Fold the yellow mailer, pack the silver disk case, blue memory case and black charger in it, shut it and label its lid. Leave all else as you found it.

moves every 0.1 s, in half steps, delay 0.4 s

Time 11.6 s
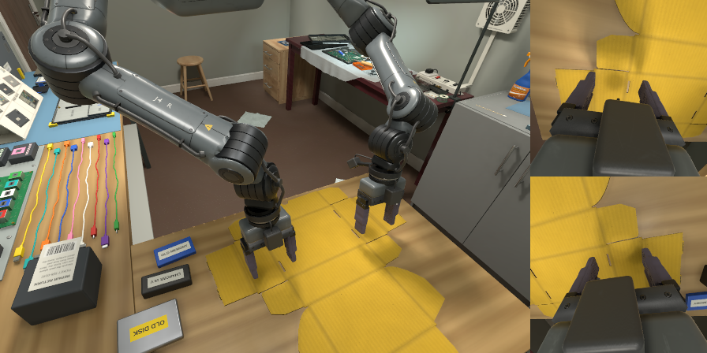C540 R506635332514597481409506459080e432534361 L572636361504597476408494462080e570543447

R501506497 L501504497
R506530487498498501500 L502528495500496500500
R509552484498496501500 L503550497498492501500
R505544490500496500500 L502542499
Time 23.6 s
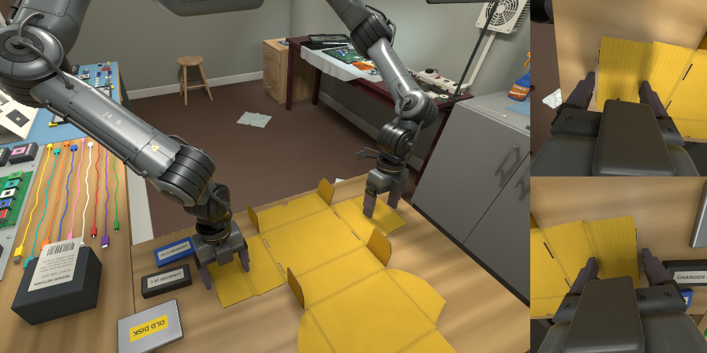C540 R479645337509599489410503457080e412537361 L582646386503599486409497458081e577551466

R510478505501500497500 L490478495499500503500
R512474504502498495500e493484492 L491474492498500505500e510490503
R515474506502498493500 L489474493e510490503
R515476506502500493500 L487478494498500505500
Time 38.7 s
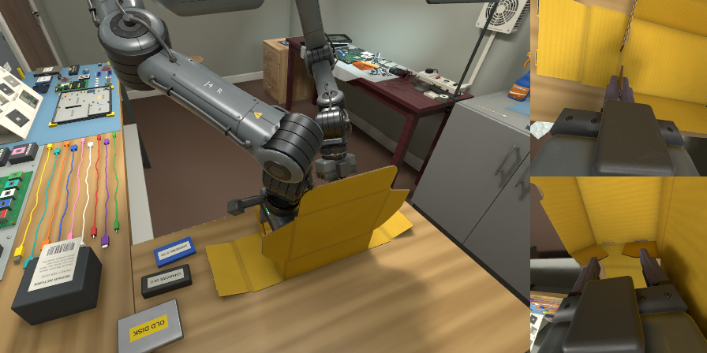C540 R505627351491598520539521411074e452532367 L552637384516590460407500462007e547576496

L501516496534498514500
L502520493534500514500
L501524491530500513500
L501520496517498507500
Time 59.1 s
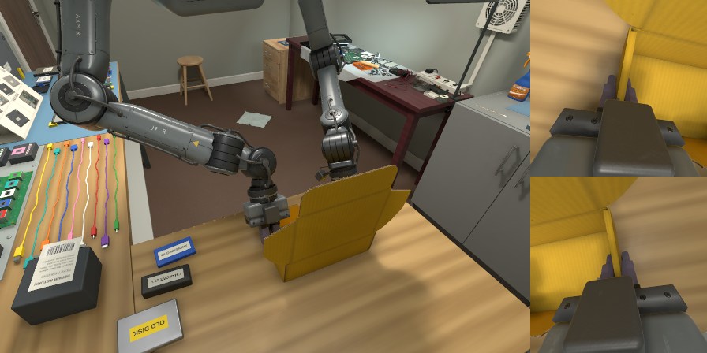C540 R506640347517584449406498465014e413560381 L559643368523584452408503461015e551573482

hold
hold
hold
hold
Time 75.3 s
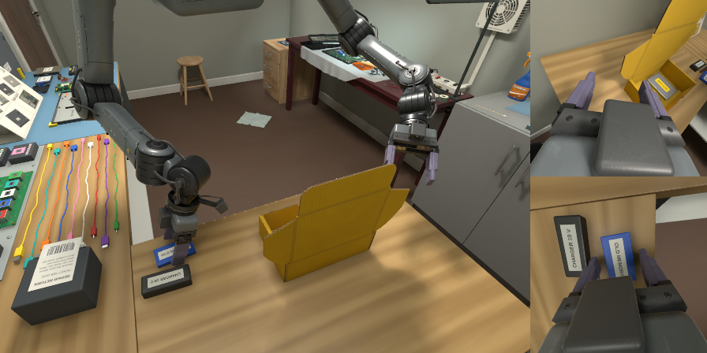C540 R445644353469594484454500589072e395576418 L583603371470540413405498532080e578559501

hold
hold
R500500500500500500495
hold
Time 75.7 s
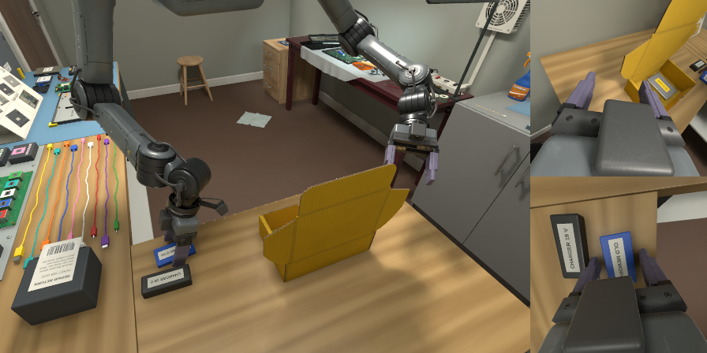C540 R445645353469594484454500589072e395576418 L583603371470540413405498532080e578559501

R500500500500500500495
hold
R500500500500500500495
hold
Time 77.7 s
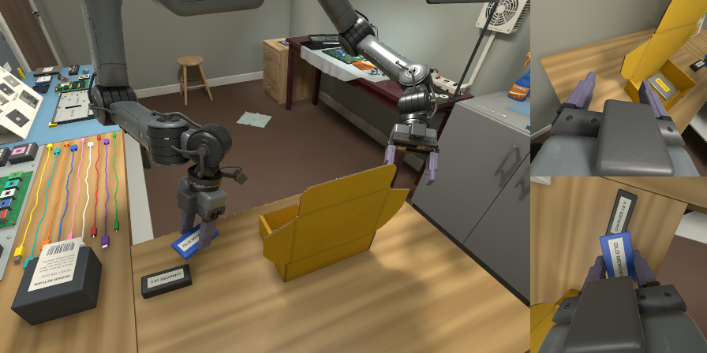C540 R464623345477594473424500564051e407577415 L583603371470540413405498532080e578559501

R565496510502466499500
R565498516502464499500
R565500518499464498500
R565500518499464498500
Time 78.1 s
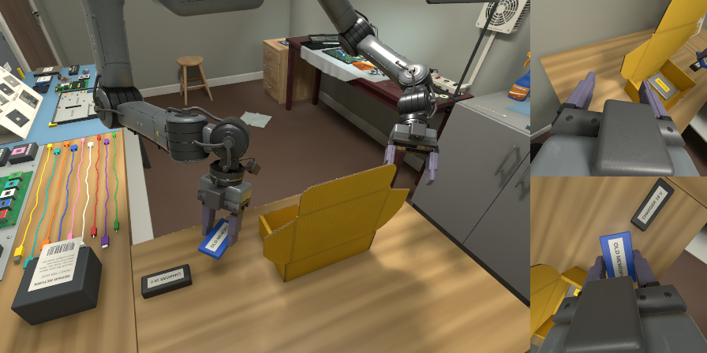C540 R478620344485594468409500541051e413576410 L583603371470540413405498532080e578559501

R565500518500464500500
R568498519500466500500
R566498520500466500500
R566500520502464499500e536484475
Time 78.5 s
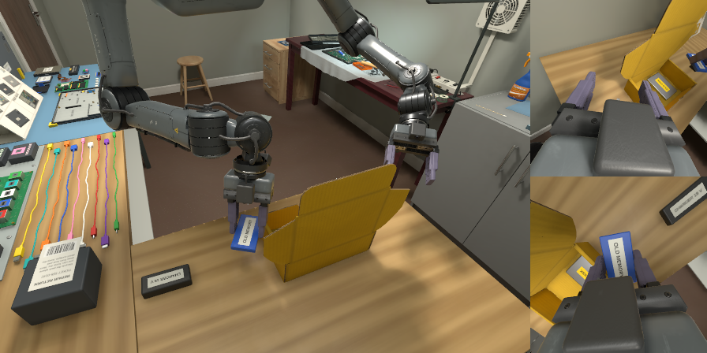C540 R493620348495594465401500515051e418575406 L583603371470540413405499532080e578559501

R564500520502464499500
R566498520500466500500
R562500521500468500500
R536500511500480500500
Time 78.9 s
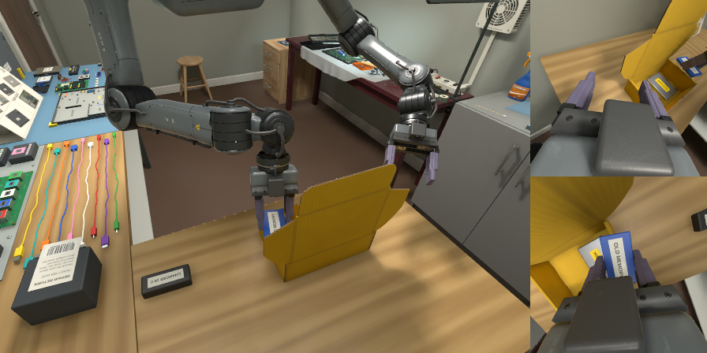C540 R510620352506594466401500484051e427571399 L583603371470540413405498532080e578559501

R510500503
hold
hold
R502538499502500499490
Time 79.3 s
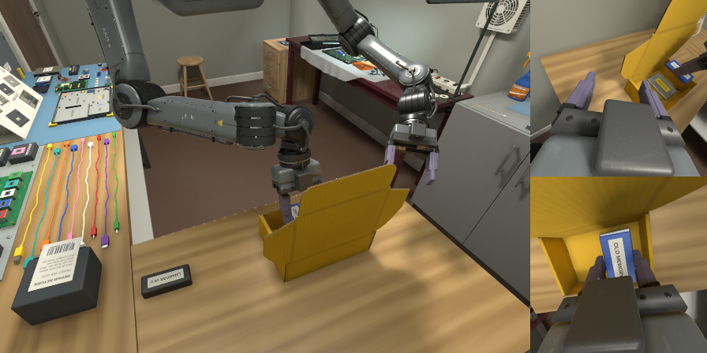C540 R522620356513594467407499462051e433568395 L583603371470540413405499532080e578559501

R502576499
R499584498
R502572499
R502552499
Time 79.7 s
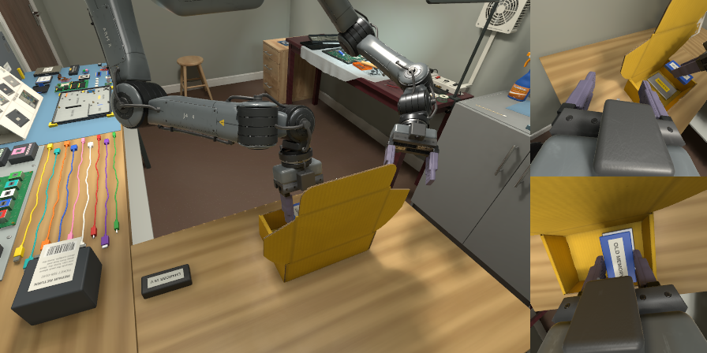C540 R522623356513594468407500462051e432567393 L583603371470540413405499532080e578559500

R500532500499500498513
R497516499
hold
R500500500
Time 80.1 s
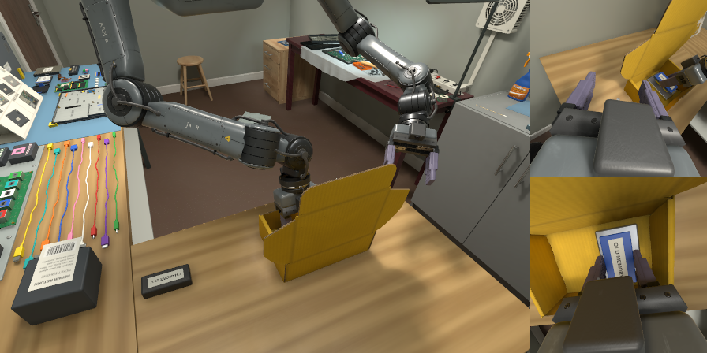C540 R522639356513594468407500462051e432565389 L583603371470540413405499532080e578559500

R501492502
R501454502e498502501
R497418499500502500500e499508509
R485418493500508500500e495516523
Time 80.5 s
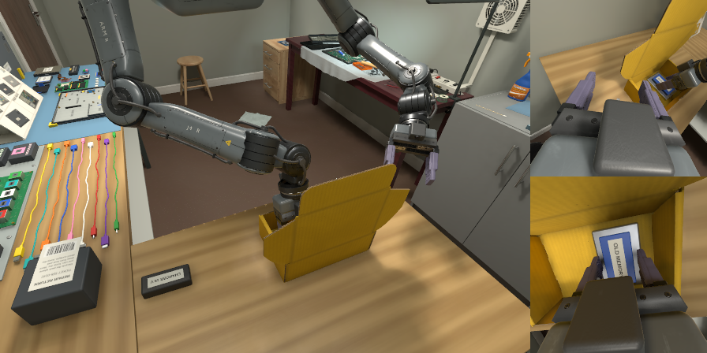C540 R522641356514594468407501462064e432565389 L583603371470540413405498532080e578559500

R469438490501518502500e494520532
R453464486501528502500
R443484482498534501500
R438496481498536501500
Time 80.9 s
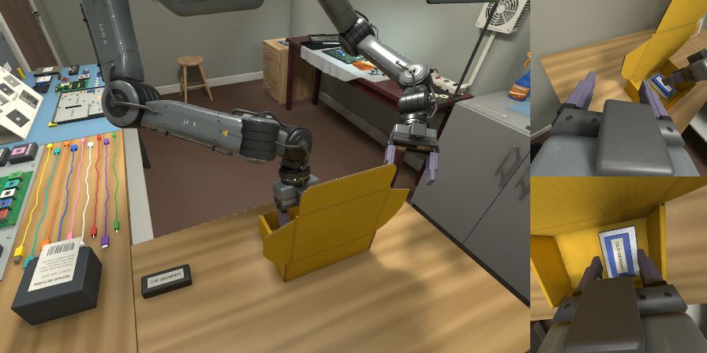C540 R522629356514594468407501463064e431566390 L583603371470540413405499532080e578559501

R438498481501536502500
R439498483501536502500
R439496483498536501500
R438496481498536501500
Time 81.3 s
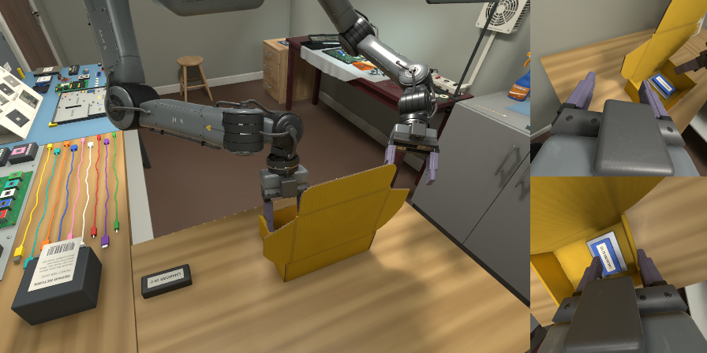C540 R511622352506594466401500484064e428570397 L583603371470540413405498532080e578559501

R438496481498536501500
R439498483498536501500
R439498483500536500500
R439496483500536500500
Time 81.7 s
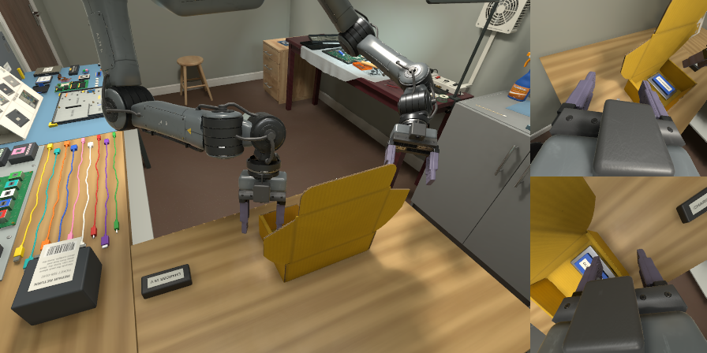C540 R495621348495594466401500516064e421574403 L583603371470540413405498532080e578559500

R442496484499536503500
R441498482499536503500e491504510
R439500483500536500500e491504511
R441504482500536500500
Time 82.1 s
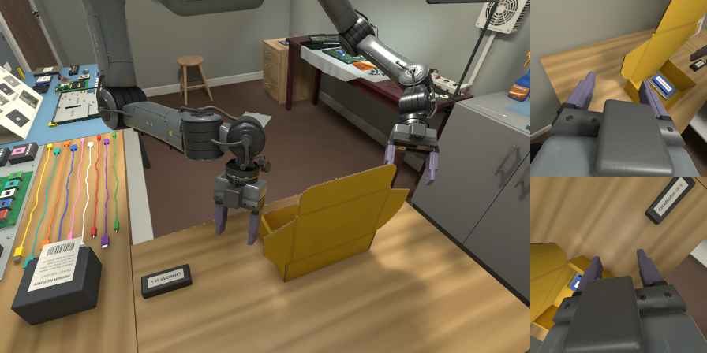C540 R483621345486594468408500540064e417575406 L583603371470540413405498532080e578559500

R444510483498536501500
R443514482498536501500
R445518481500536500500
R447520480501536502500
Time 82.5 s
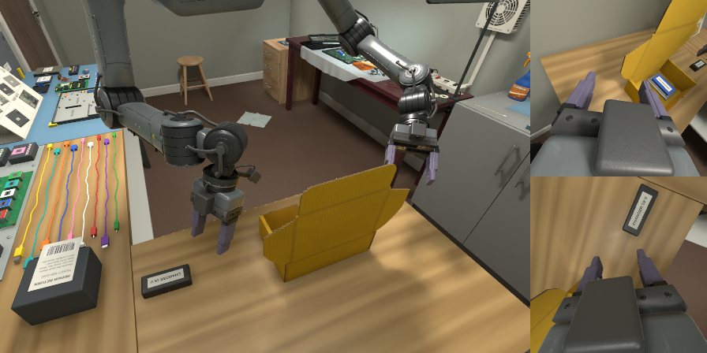C540 R470620341477594473423500564064e414576409 L583603371470540413405498532080e578559501

R447520480499536503500
R447520480498536501500
R450518483500532500500
R471510489500520500500
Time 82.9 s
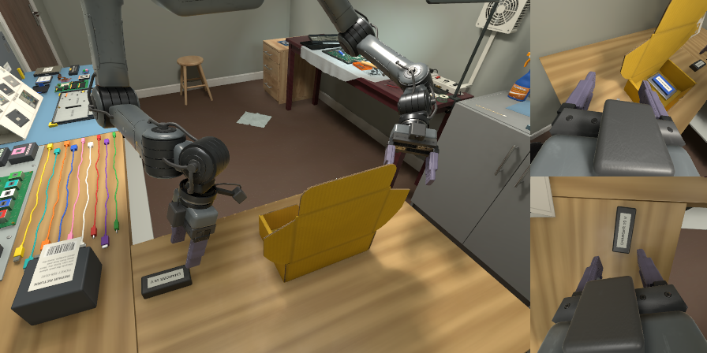C540 R457624337470593480444500583064e411576409 L583603371470540413405498532080e578559501

R492504496
R500500500
hold
R500506500
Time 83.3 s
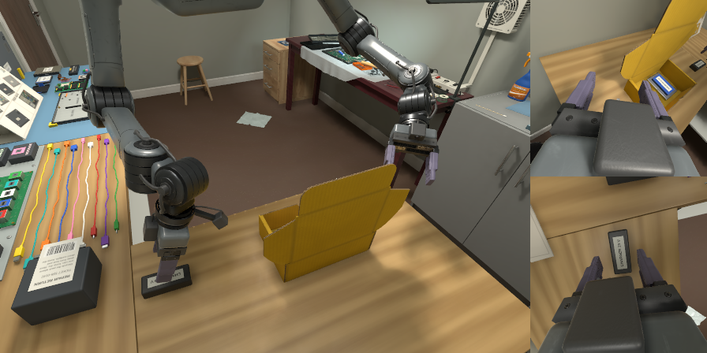C540 R446628333465593488468500595064e408575408 L583603371470540413405498532080e578559501

R500542500
R499574503500502500500
R499568503
R500544500
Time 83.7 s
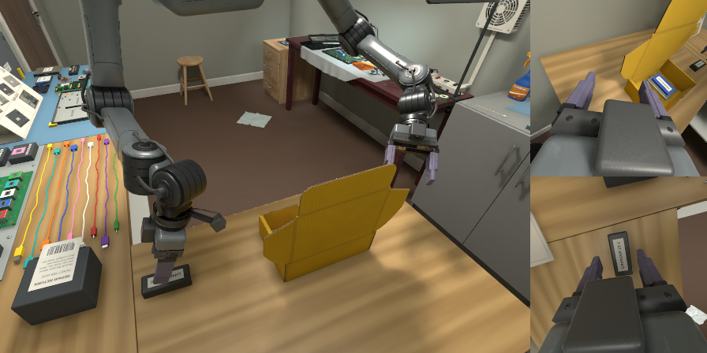C540 R446628333465593488468500595064e408575408 L583603371470540413405498532080e578559501

R499522498
hold
hold
R501500502500500500493
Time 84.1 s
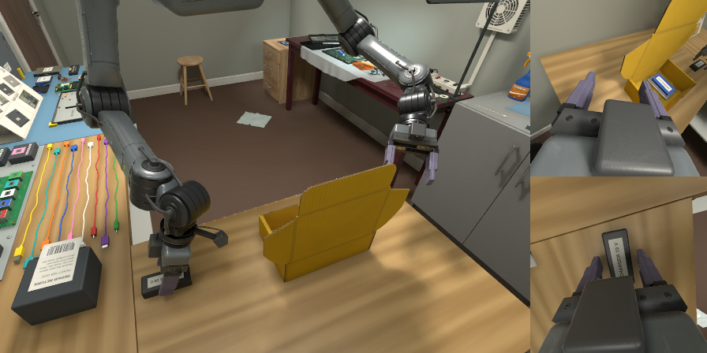C540 R446641333465593489469500595064e407574405 L583603371470540413405498532080e578559501

hold
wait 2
R500500500500500500493
R500500500500500500493
R500500500500500500493
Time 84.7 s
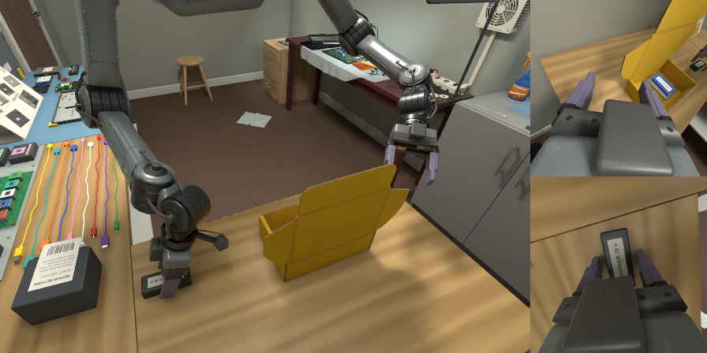C540 R445643333465593489469500595064e406574405 L583603371470540413405498532080e578559501

R500500500500500500493
R500500500500500500493
hold
R502492499
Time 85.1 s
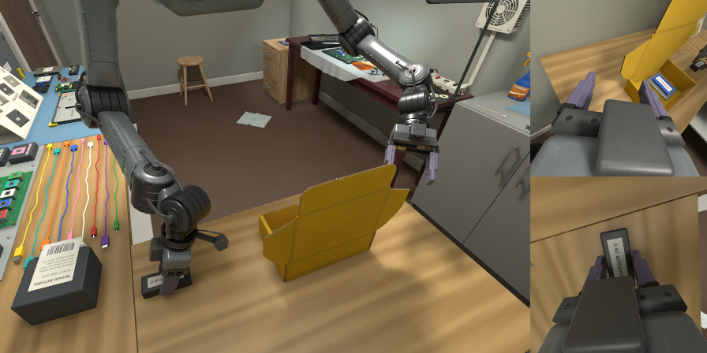C540 R445643333465593489469500595050e406574405 L583603371470540413405498532080e578559501

R504454501500500500493
R510418503500498500504
R524420509500488500500
R541440514498476501500e520506510
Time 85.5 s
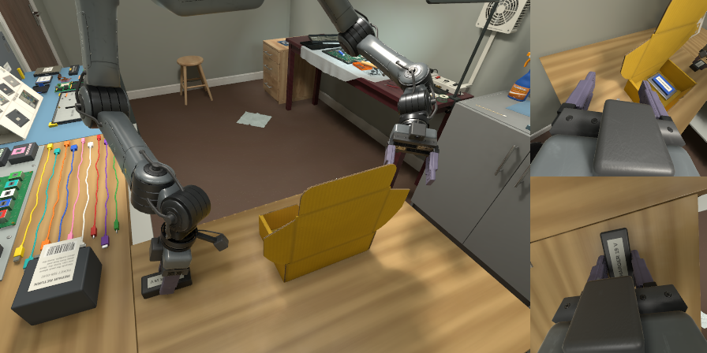C540 R445643333465593489469500595045e406574405 L583603371470540413405498532080e578559501

R553458520499468503500e521504506
R562470521501466502500
R567476523502466499500
R569480523502466499500
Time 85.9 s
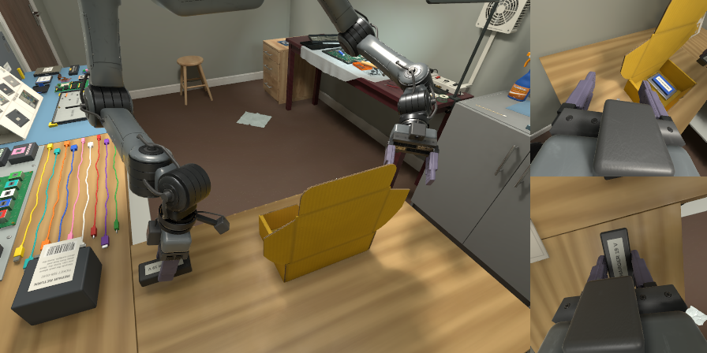C540 R448630334466593487465500594045e408575408 L583603371470540413405498532080e578559501

R569486523500464500500
R571488522500464500500
R571492522500464500500
R574494523499464498500
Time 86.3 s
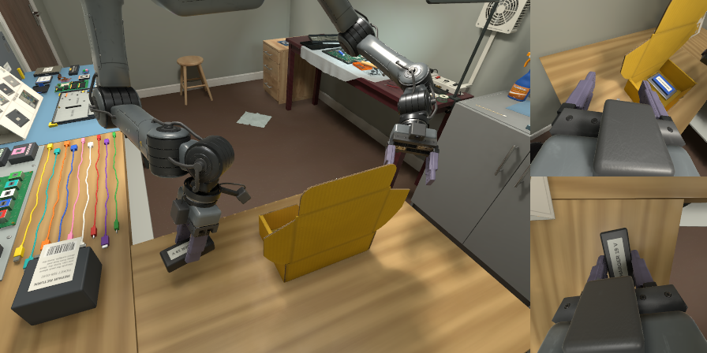C540 R463621339471593478439500579045e414576409 L583603371470540413405499532080e578559500

R574496523499466498500
R574498523500466500500
R575498521502464499500
R575498521502464499500
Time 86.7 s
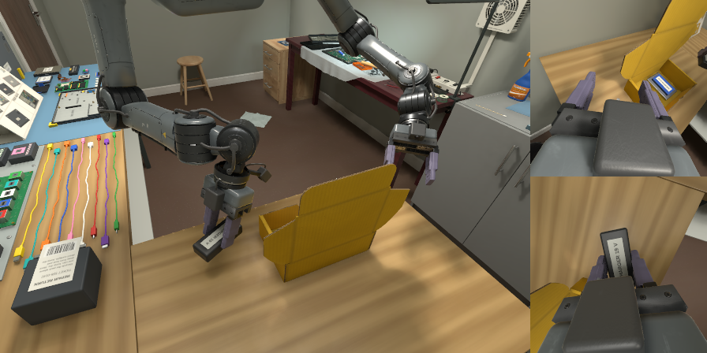C540 R478620344477593471422500562045e417575407 L583603371470540413405498532080e578559501

R574498523500464500500
R574496525500464500500
R574496523500466500500
R574498523499466498500e542482479
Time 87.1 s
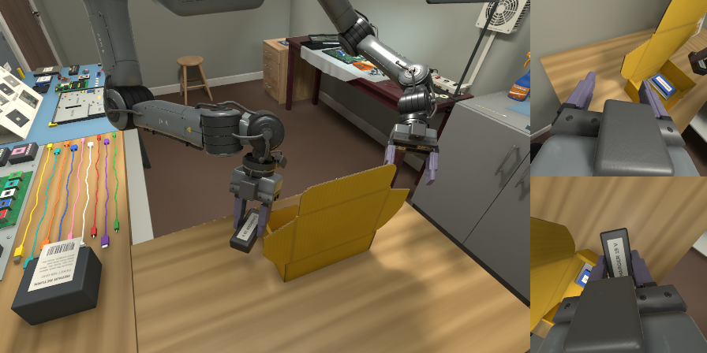C540 R494619349486593466408500538045e423574404 L583603371470540413405499532080e578559501

R574498523499464498500
R574496523502464499500
R574496525502464499500
R574496525500464500500
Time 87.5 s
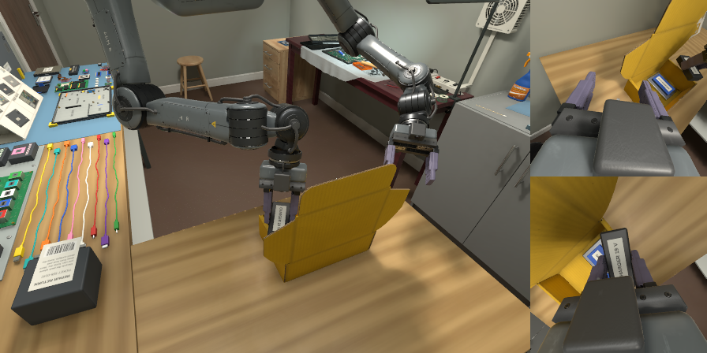C540 R511619354495593463401500512045e431571400 L583603371470540413405499532080e578559501

R574496525500464500500
R569498523500468500500
R543498515500480500500
hold
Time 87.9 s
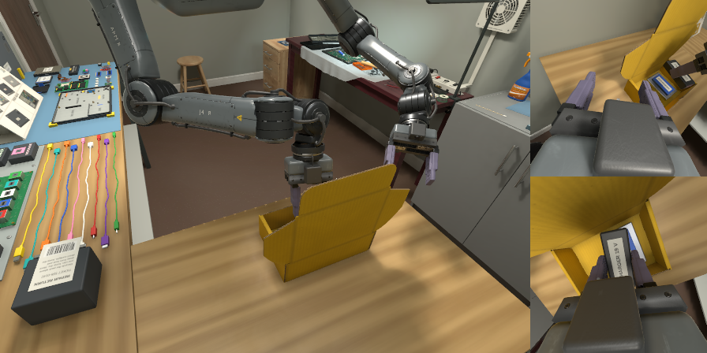C540 R529618360507593464402500480045e443565394 L583603371470540413405499532080e578559501

hold
hold
R502542499499500498490
R502584499
